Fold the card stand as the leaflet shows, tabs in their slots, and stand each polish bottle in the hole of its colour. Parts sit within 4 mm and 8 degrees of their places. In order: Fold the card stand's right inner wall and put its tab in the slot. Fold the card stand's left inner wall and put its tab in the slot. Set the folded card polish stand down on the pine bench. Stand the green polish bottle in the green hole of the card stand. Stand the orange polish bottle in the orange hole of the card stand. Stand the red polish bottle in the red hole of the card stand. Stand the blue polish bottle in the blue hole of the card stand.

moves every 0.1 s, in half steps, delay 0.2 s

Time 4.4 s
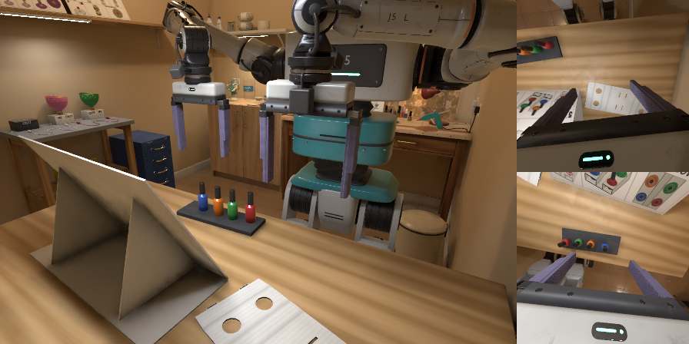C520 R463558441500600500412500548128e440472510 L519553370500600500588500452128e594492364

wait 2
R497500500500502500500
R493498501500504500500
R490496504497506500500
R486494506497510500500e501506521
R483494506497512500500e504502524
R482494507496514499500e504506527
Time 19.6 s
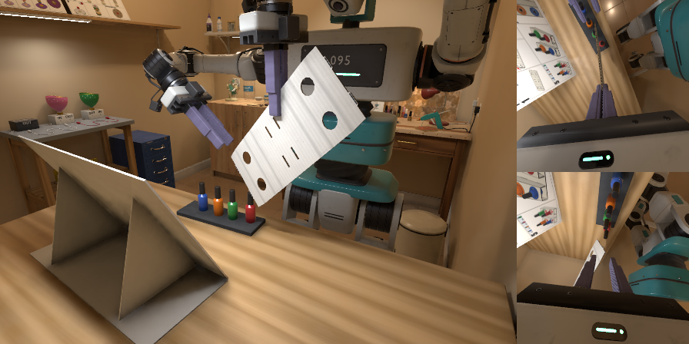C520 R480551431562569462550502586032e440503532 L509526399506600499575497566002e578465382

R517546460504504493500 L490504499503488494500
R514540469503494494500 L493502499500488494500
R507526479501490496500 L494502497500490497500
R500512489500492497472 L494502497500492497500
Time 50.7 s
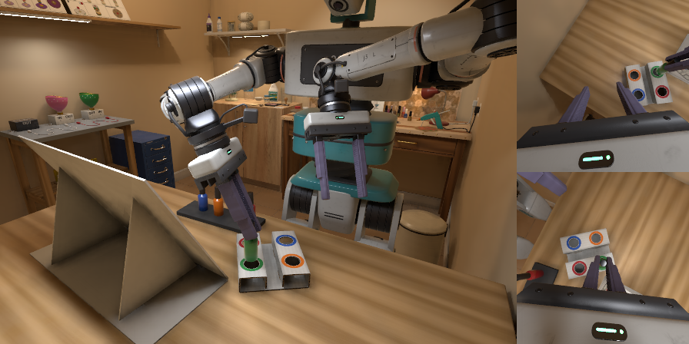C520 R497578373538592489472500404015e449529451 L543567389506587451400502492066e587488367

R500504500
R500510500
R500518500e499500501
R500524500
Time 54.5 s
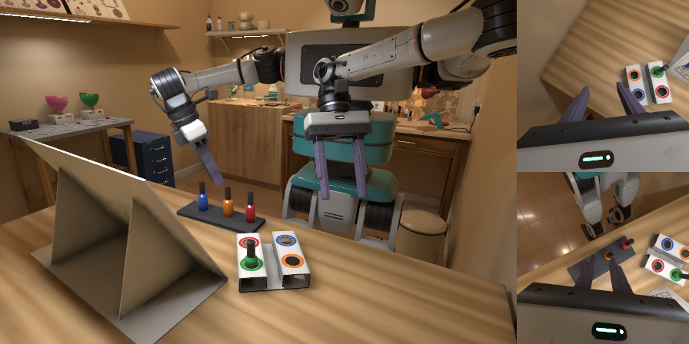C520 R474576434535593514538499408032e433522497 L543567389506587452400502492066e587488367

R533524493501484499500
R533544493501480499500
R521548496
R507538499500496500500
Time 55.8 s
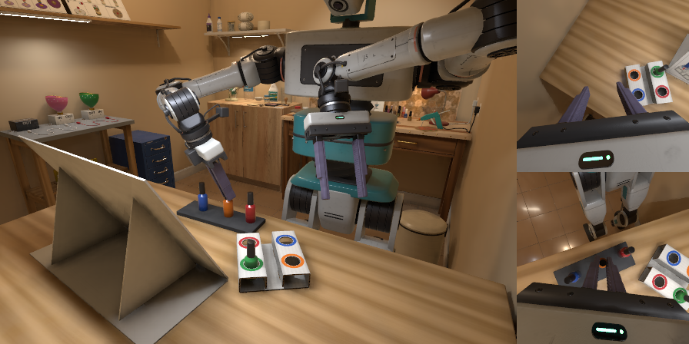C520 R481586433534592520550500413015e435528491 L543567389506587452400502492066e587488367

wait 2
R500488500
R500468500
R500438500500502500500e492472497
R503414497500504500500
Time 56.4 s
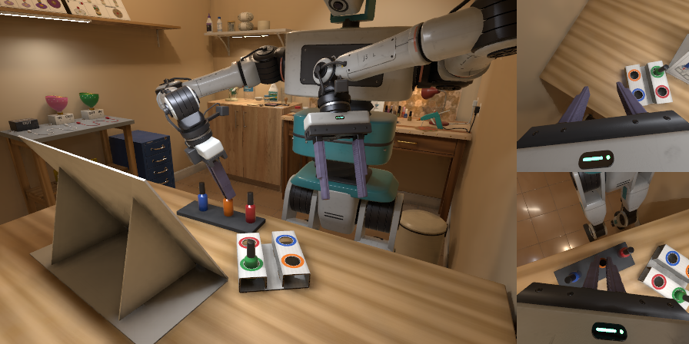C520 R481584433534592520550500413015e434528490 L543567389506587452400502492066e587488367

R510402487500510500500
R521408470501514499500
R539442440501516499500
R555478414501518499500
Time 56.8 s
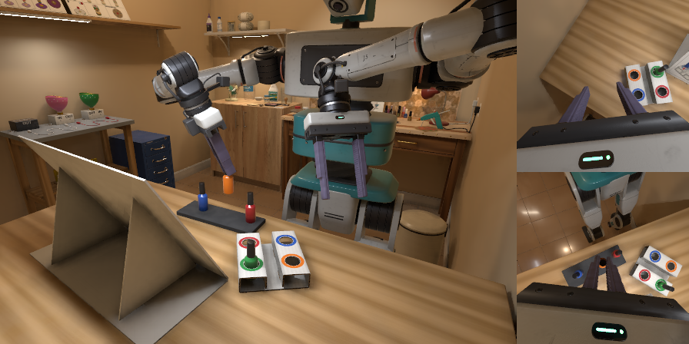C520 R482566431534592517545500411015e433522488 L543567389506587452400502492066e587488367

R563498399500518500500
R565500398497518500500
R565500398497518500500e539496412
R565500398497518500500e545492415
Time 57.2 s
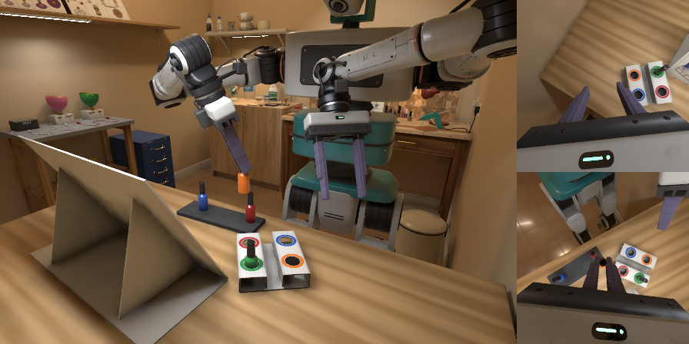C520 R494561412537592514533501406015e437521470 L543567389506587451400502492066e587488367

R563502399497518500500e551494418
R562504398497518500500e556496423
R561514402497518500500e559494429
R553530412497518500500
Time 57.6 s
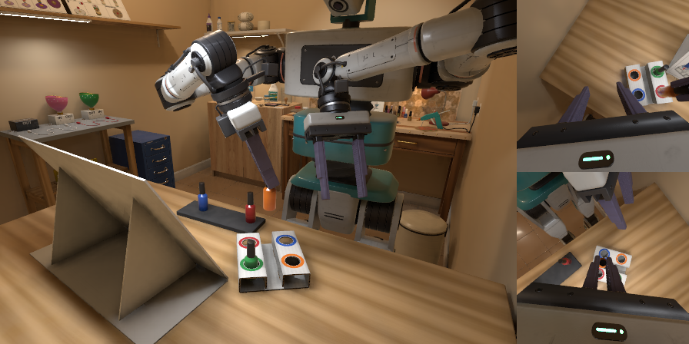C520 R508561390538592509521501402015e447520450 L543567389506587451400502492066e587488367

R532562445497516500500
R511582477497514500500
R499572496
R497544500
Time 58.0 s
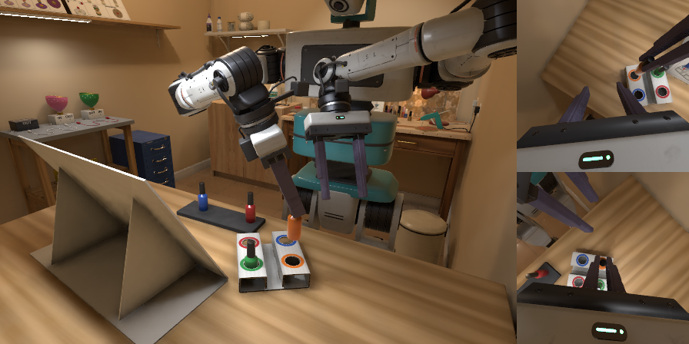C520 R518570375539592504509501400015e459521438 L543567389506587452400502492066e587488367

R500520500
hold
hold
hold
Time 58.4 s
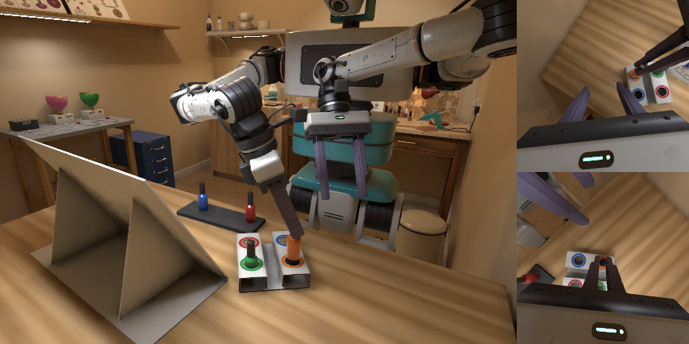C520 R517578375539592502507500400015e459527440 L543567389506587452400502492066e587488367

R500506500
R499512499
R500518500
R501522499
R501528499
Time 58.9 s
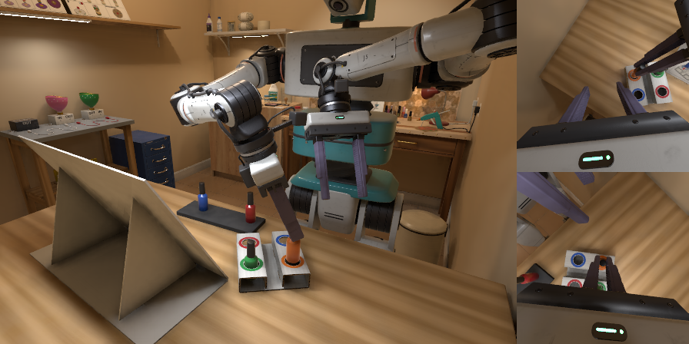C520 R517580375539592502507500400015e459528440 L543567389506587452400502492066e587488367

R500532500
R500530500
R499524499500500500513
R500514500
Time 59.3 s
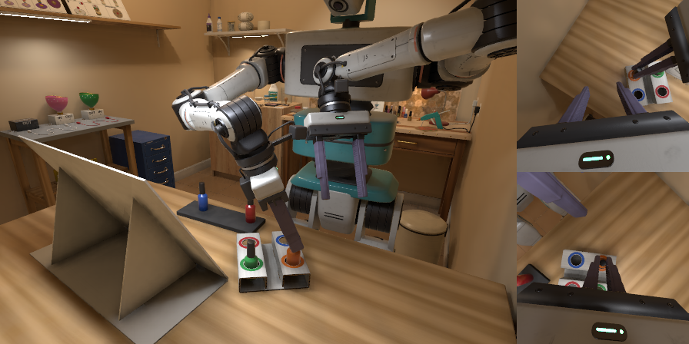C520 R517586375539592503507500400015e460531441 L543567389506587452400502492066e587488367

hold
hold
hold
hold
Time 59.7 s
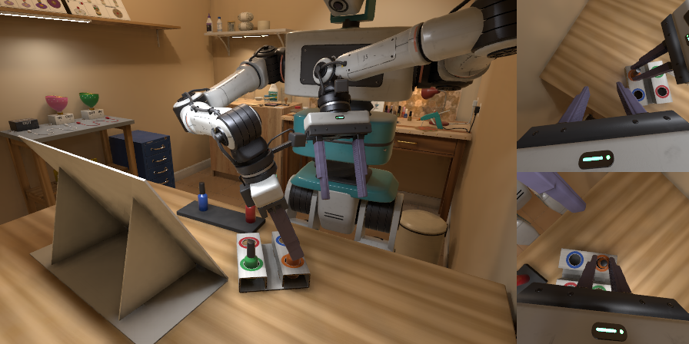C520 R517589375539592503507500400028e460532441 L543567389506587452400502492066e587488367

R500486500
R499470501
R497444508500494500500
R493426521499484501504e484462499
R478442554499474501500e466470520
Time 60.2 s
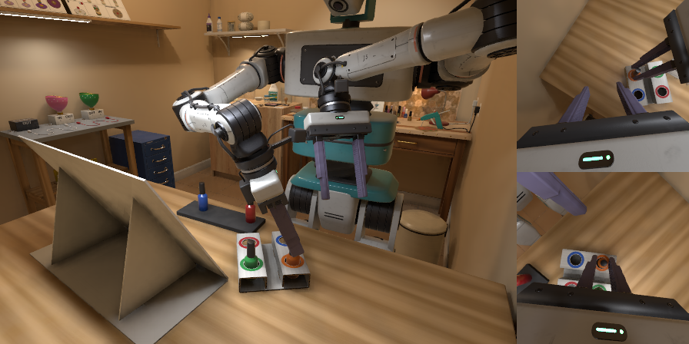C520 R517586375539592503507500400028e459531441 L543567389506587452400502492066e587488367

R462474589500468503500e452490545
R454496606500464503500e448502561
R452504610501462501500e451504567
R454508612501462501500
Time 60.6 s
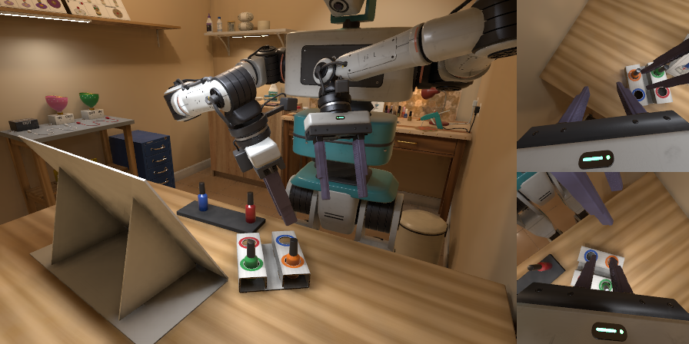C520 R513574386537593508524499403032e453526446 L543567389506587452400502492066e587488367

R455506610501464501500
R456506603501466504500
R461506591503468503500
R472504565501476501500
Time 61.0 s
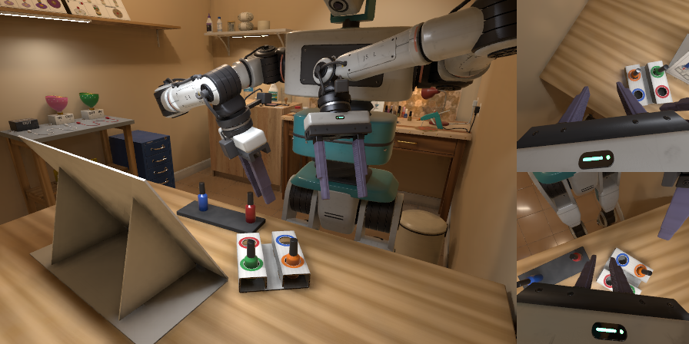C520 R503575410532593516549499413032e442526461 L543567389506587452400502492066e587488367

R482502541503486500500
R492502520503494500500
hold
hold
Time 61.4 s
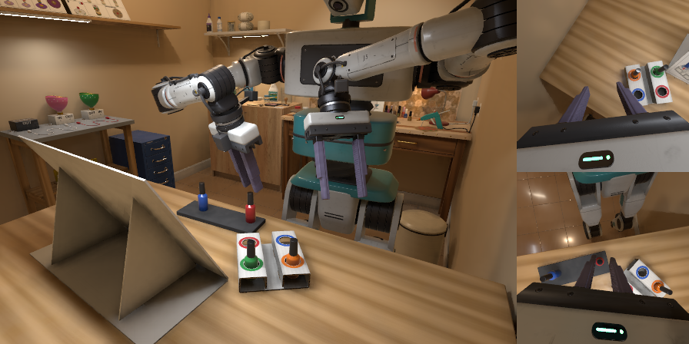C520 R496576425527594522564500423032e438526472 L543567389506587452400502492066e587488367

hold
R500508500
R500520500
R499534501
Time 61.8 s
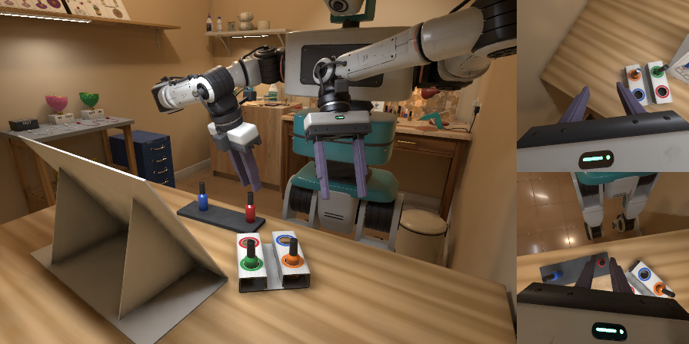C520 R496576425527594522564500423032e437526472 L543567389506587452400502492066e587488367

R499544501
R499538501
R499526501
hold
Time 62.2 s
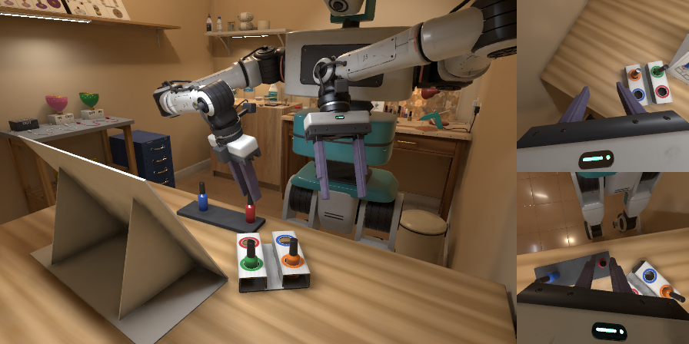C520 R496584426527594523564500423032e438529473 L543567389506587452400502492066e587488367

R500504500
R501500499499500501468
R500500500
R500502500
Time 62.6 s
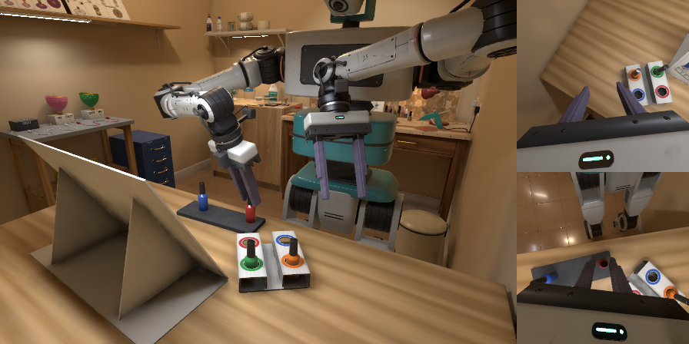C520 R495586426527594522564500423032e438530474 L543567389506587452400502492066e587488367

hold
hold
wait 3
R500488500
R499472496501502499500
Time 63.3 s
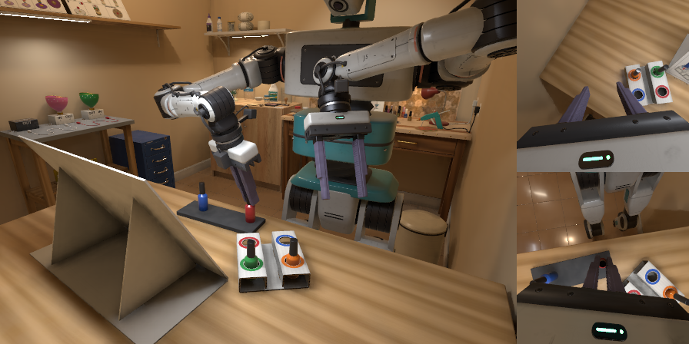C520 R496586425526594522564500423015e438530474 L543567389506587452400502492066e587488367

R500454472500512500500
R501450445500522500500e504476465
R500466412500530500500e515482445
R500488390500534500500e524492439
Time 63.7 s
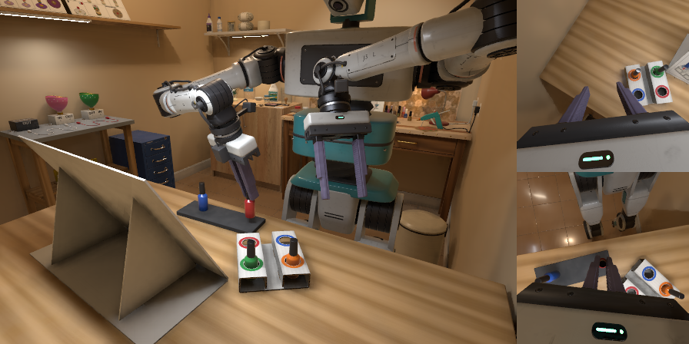C520 R495581423527594521561500421015e438528472 L543567389506587452400502492066e587488367

R500500387499532499500
R498504397497530500500
R497508429499520501500
R498512462499510501500
